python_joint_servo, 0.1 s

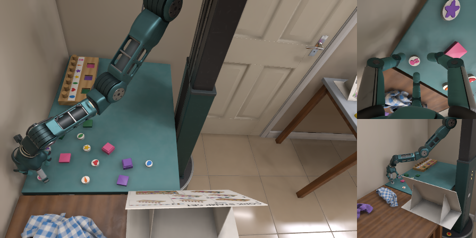R joints -46 38 50 -27 -57 -136, 491 369 37, -1 -2 -100, -98 -18 1, 55, tips 0 -36 152, 31 18 152, -31 18 152. Torso joints 709. Base. Camera 129 788 919, -16 -62 -77, -99 5 16
arm.servo_j([-0.810, 0.659, 0.871, -0.473, -1.000, -2.370])
arm.gripper.move(0.055)
arm.move_thumb(0.000, -0.036, 0.152)
arm.move_index(0.031, 0.018, 0.152)
arm.move_middle(-0.031, 0.018, 0.152)
torso.move(0.709)
base.move(0.000, 0.000, 0.000)

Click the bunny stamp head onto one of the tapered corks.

arm.servo_j([-0.816, 0.690, 0.796, -0.485, -0.945, -2.348])
arm.move_thumb(0.000, -0.035, 0.153)
arm.move_index(0.030, 0.017, 0.152)
arm.move_middle(-0.031, 0.018, 0.153)
